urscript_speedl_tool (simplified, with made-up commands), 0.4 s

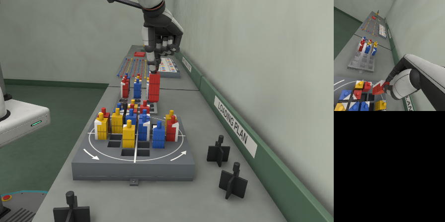R -28 157 789, 1 100 8, 35 -8 93, 1, tips 21 49 176, 23 78 178, 9 64 89, -14 60 80, -31 59 73. Camera 443, 3 37 93, 100 -7 0

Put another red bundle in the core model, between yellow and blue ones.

speedl(in_tool([-0.076, -0.075, 0.039, -0.01, 0.01, 0.00]), a=5)
rq_move(255)
set_thumb([0.000, 0.000, 0.000])
set_index([0.000, 0.000, 0.000])
set_middle([0.000, 0.000, 0.000])
set_ring([0.000, 0.000, 0.000])
set_little([0.000, 0.000, 0.000])
